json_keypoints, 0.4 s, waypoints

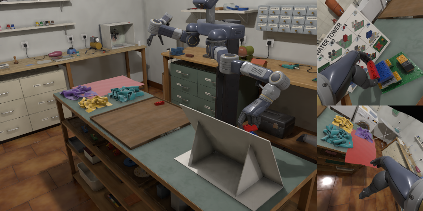R 303 -498 311, 0 0 -100, 100 0 0, 96, tips 15 -12 123, 21 106 124, 4 106 125, -13 107 122, -28 104 102. L 174 783 136, 0 0 -100, -100 -4 0, 58, tips 15 -11 124, 24 -83 125, 6 -83 125, -10 -43 56, -22 -42 51. Base. Camera 790 1713 707, -20 -90 -39, -97 23 -5
{"right": {"points": [302.6, -497.7, 431.1, 244.6, -497.6, 311.0, 360.6, -497.7, 311.1], "thumb": [15.0, -12.1, 123.1], "index": [21.1, 105.7, 124.2], "middle": [4.0, 106.3, 125.3], "ring": [-12.5, 106.7, 121.6], "little": [-28.1, 104.4, 102.2]}, "left": {"points": [174.4, 782.6, 256.1, 135.4, 781.4, 136.1, 213.0, 784.4, 136.0], "thumb": [15.0, -10.5, 124.2], "index": [23.7, -83.1, 125.2], "middle": [6.5, -83.3, 125.1], "ring": [-9.9, -43.2, 55.7], "little": [-21.8, -41.6, 51.2]}, "base": [0.0, 0.0, 0.000]}

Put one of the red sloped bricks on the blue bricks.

{"right": {"points": [302.5, -497.9, 431.0, 244.6, -497.6, 311.0, 360.6, -497.6, 311.1], "thumb": [14.9, -12.0, 123.1]}, "left": {"points": [171.6, 782.9, 235.1, 139.9, 781.9, 115.2, 202.9, 784.4, 115.1], "thumb": [17.1, -39.9, 118.6], "index": [22.6, -68.1, 123.5], "middle": [5.9, -68.6, 121.7], "ring": [-10.2, -42.7, 55.8], "little": [-21.3, -41.1, 51.6]}, "base": [0.0, 0.1, 0.000]}
